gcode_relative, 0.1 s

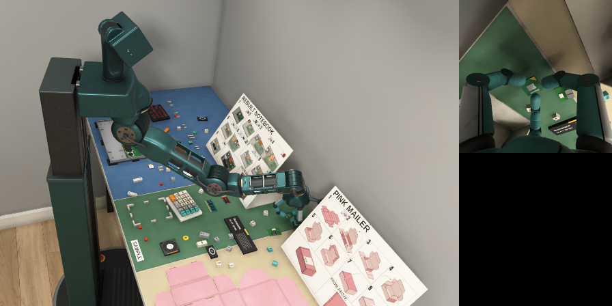R 669 -120 26, 0 0 -100, -79 -61 0, 32, tips 0 -27 137, 17 10 135, -22 13 137. Base. Camera 104 -1123 1139, 22 76 -61, 98 -17 14

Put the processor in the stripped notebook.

G91 G1 X0.0 Y0.0 Z9.6 A0.0 B0.0 C0.0 S16.5
